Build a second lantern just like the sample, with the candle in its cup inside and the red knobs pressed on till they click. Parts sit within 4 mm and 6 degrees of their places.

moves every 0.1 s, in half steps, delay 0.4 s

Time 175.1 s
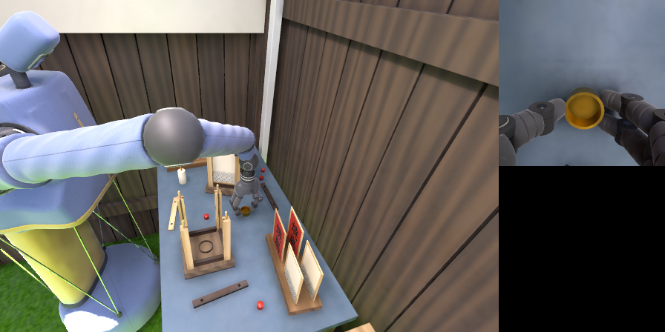C537 R505707442500600500408500461037t500471676i515530678m485530678e463566358

R492390496e471440486
R492388491e470442485
R488390486e466442482
R486390483e464442479
R481394479499502503500e461444476
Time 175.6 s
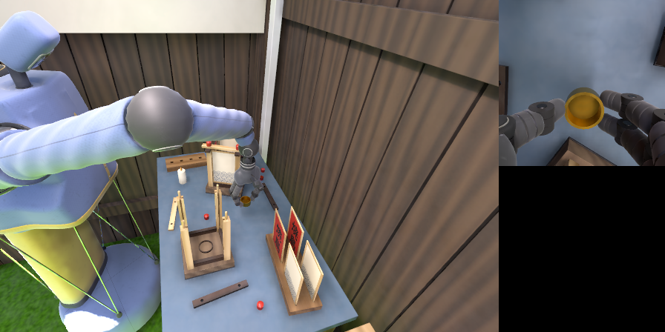C537 R504688442500600500408500461037t500471676i515530678m485530678e458555355

R476394473e458446471
R472398466498502501500e453448464
R466402458498502501500e451452458
R460410450498504501500e447458449
R454420442498504501500e446464443
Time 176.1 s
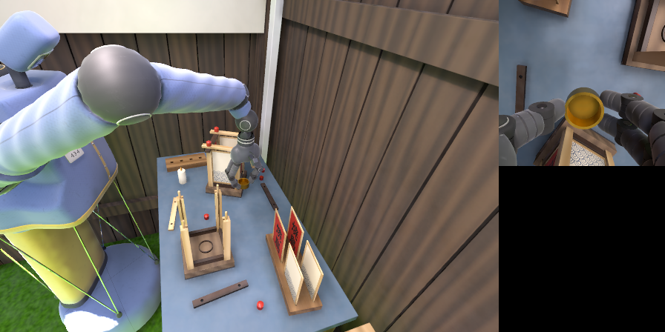C537 R500659436500600500408500462037t500471676i515530678m485530678e448537348

R449434433499504503500e443472432
R443448425499504503500e443480425
R438470419498504501500e444494420
R437492417498506501500e446506416
R438518419e456522416
